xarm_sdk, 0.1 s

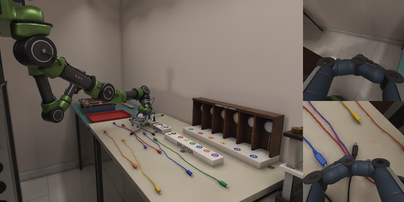R 586 -60 40, -66 -30 -68, -67 65 36, 0, tips 0 -11 146, 12 -22 97, -12 25 146. L 287 567 175, -54 62 -57, 84 37 -39, 0, tips 0 11 145, 12 21 98, -12 -25 146. Base. Camera 82 -1140 419, 48 86 -19, 87 -49 0
right.set_servo_cartesian([586.0, -60.3, 39.9, 152.2, -39.4, -115.7])
right.set_gripper_position(0)
right.move_thumb(0.0, -10.9, 145.6)
right.move_index(11.5, -21.6, 97.2)
right.move_middle(-11.5, 24.6, 146.4)
left.set_servo_cartesian([287.1, 566.6, 175.2, -145.6, -45.9, 87.3])
left.set_gripper_position(0)
left.move_thumb(0.0, 10.5, 145.0)
left.move_index(11.5, 21.4, 97.5)
left.move_middle(-11.5, -24.6, 146.5)
base.move(0.0, 0.0, 0.0)

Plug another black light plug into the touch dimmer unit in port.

right.set_servo_cartesian([570.5, -66.7, 26.5, 152.2, -39.5, -112.4])
right.move_thumb(0.0, -10.6, 145.5)
right.move_index(11.5, -22.0, 97.3)
right.move_middle(-11.5, 24.6, 146.2)
left.set_servo_cartesian([287.0, 566.5, 175.3, -145.7, -46.0, 87.3])
left.move_thumb(0.0, 10.5, 145.6)
left.move_index(11.5, 21.7, 97.8)
left.move_middle(-11.5, -24.5, 146.5)
